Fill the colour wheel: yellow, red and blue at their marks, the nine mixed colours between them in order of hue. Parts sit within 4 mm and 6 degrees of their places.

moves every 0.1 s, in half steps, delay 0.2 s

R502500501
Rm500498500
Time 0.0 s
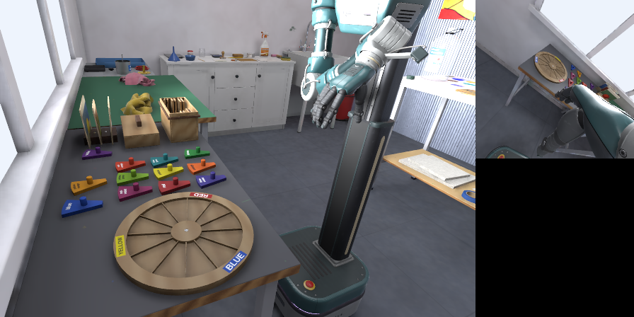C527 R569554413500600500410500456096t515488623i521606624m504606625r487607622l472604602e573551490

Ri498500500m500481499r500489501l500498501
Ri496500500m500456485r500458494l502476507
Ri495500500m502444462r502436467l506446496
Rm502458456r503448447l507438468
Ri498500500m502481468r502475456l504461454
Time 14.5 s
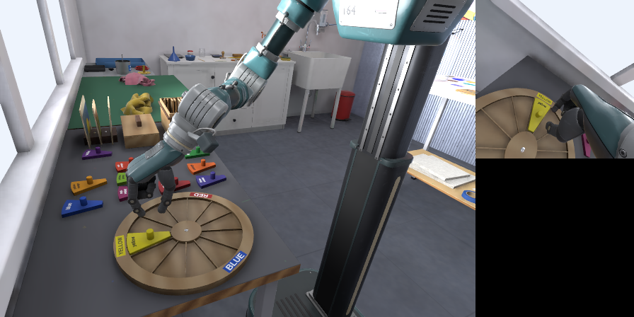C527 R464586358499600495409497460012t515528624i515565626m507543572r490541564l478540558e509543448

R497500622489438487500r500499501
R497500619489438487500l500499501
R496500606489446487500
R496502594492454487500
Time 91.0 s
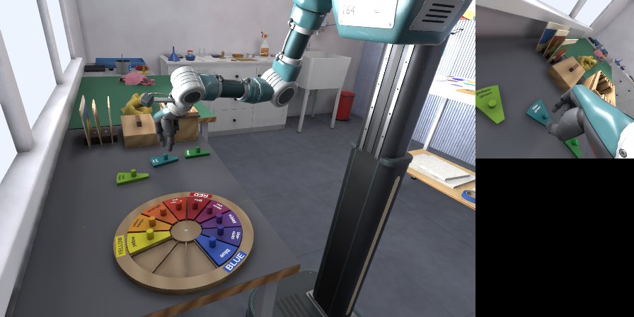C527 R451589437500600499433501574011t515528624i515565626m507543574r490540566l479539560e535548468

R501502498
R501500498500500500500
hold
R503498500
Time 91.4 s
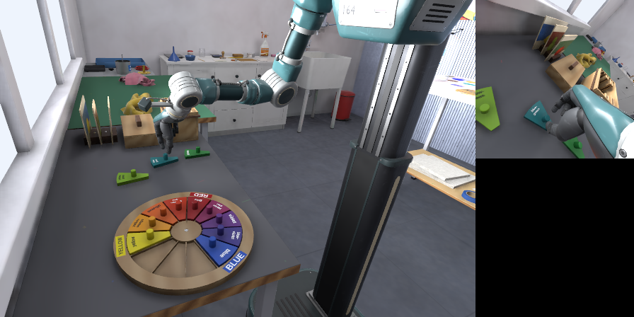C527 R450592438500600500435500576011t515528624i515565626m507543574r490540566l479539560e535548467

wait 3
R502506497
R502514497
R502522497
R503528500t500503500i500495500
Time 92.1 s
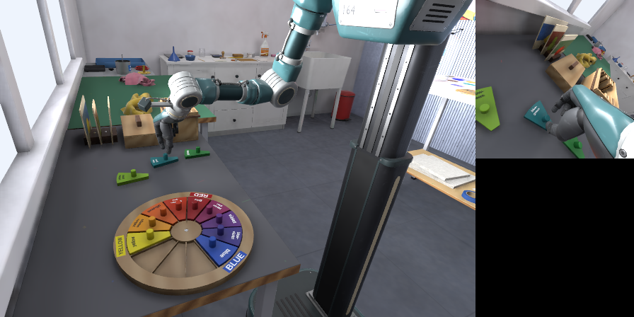C527 R450592438500600500435500576011t515528624i515565626m507543574r490540566l479539560e535548467

R503524500t500505500i501493500
R503516500t500505500i501493500
R501506498t500505500i501493500
Rt500502500i500496500
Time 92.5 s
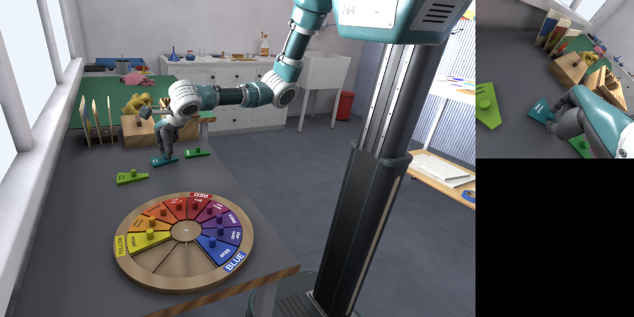C527 R450597438500600500435500576007t515530624i515561626m507543574r490540566l479539560e536549466

Rt501504499i501494498
R503498500t501508497i502490496m500500497r500500497l500500498
R503486500t501509497l501500497
R504470498t501511497i502490497m500500497r500500497
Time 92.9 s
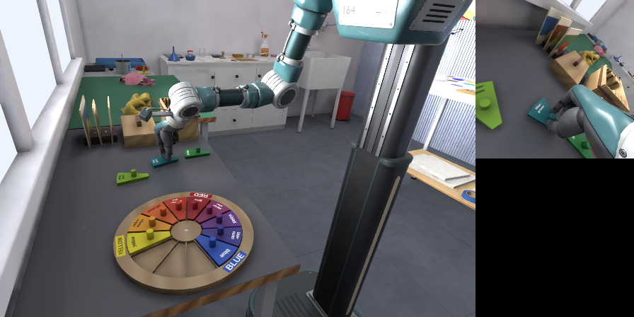C527 R450598438500600500435500576003t515532625i516558627m507543574r490540566l479539560e536549466

R505454494500496500500m500500497r500500497l501501497e492494511
R507444483500492500500m500500497r500500497e491494513
R515446463500484500500i501489496m500500497r500500497l500500498e493496510
R523456442500476500500m500500497r500500497l500500498
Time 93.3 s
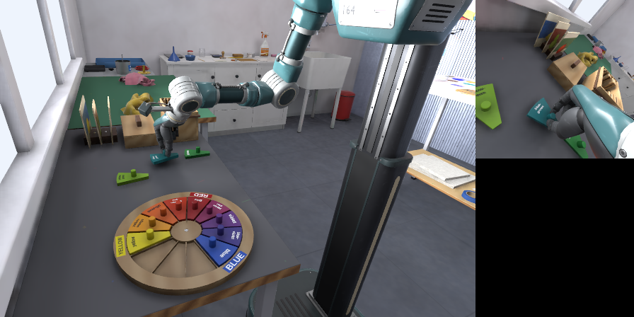C527 R451593438500600500434500575002t515533624i517557626m507543571r490540563l479539556e536548467

R532474419500464500500
R538490404500456500500m500500497r500501497l500501498
R545498392500450500500
R545500384499448502500m500500497l500501498e497502488
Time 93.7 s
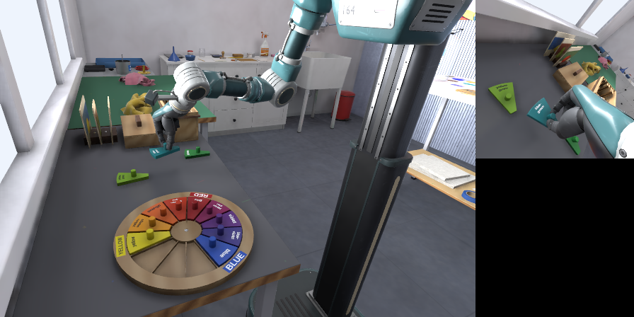C527 R454585427500600500423500564002t515533624i516557626m507544567r491540559l479540554e535548467

R547500383499446502500e491502486
R547500383500446500500m500501498r499501499l500501499e487504481
R547498383500446500500e486506472
R545498382498446499500e482504467
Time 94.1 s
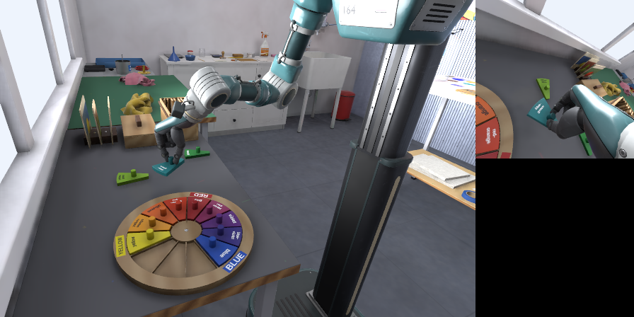C527 R463585405500600500405500533002t515533624i516557626m507544564r491541557l479541552e535549464

R545498382498446499500r500502499e479504465
R547500383497448500500e477502461
R547500383499448502500
R548498384500446500500
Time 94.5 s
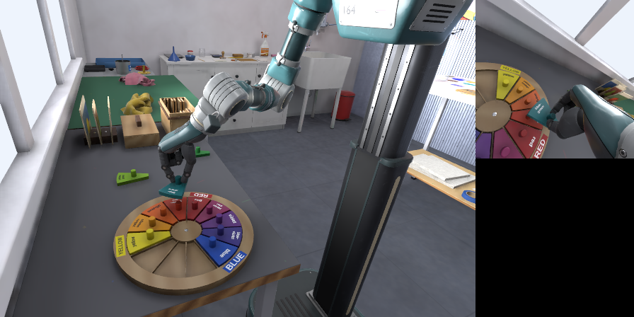C527 R472585381500600501400500495003t515533624i516557626m507545563r490542556l478541551e531550457

R546496387500448500500
R543498395498452499500
R535504412498460499500
R528508429498468499500e478494466
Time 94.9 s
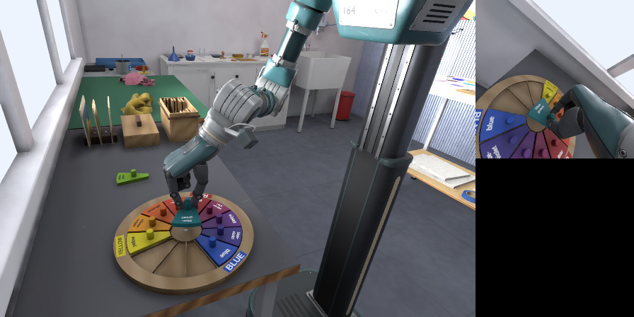C527 R481585358500600501408500460003t515533624i516557626m507545563r490543556l478541551e526550447

R519518454499478502500
R513526472499486502500
R508530489
R504528495
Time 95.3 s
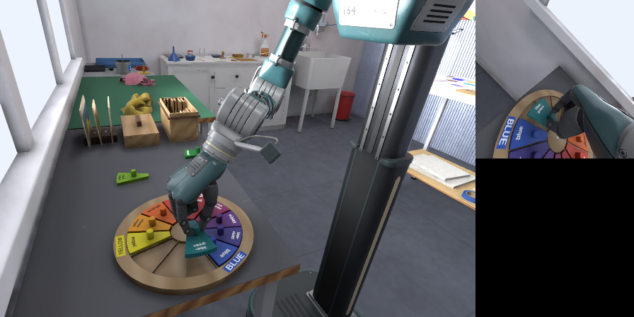C527 R487586343500600500420500439003t515533624i516557626m507545563r490543556l478541551e523549439

R500518500
R500508500
hold
hold
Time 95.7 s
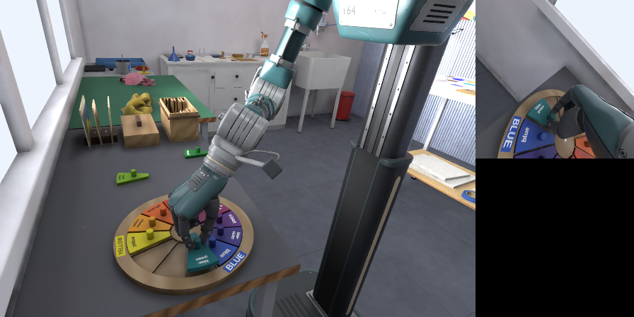C527 R488592342500600500422500437003t515533624i516557626m507545563r490543556l478541551e523550439

hold
R499502502498500496500
R496506502496500495500
R496514502498500496500
R501520498
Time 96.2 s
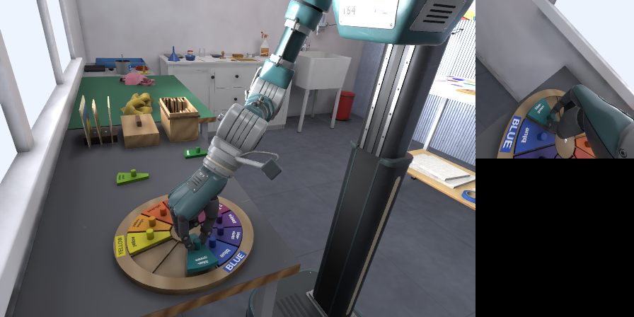C527 R488592342501600500422500437003t515533624i516557626m507545563r490543556l478541551e523549439

R504520498
R504514498
R503506500
R503502500
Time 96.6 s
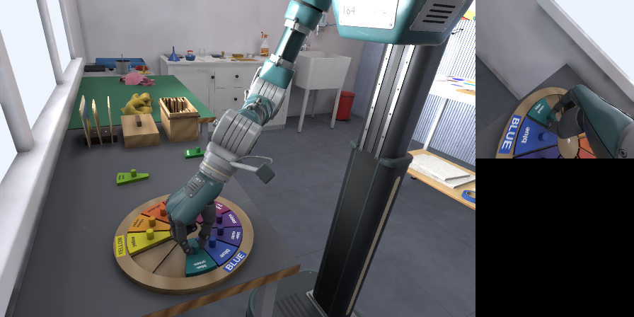C527 R487596342503600499422501437003t515533624i516557626m507545563r490543556l478541551e524550439

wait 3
Rt501505499i501495499
Rt500501500i500499500
Rt500499500i500501500
Rt500498500i500502500
Rt500498500i500502500
Rt500497500i499503500
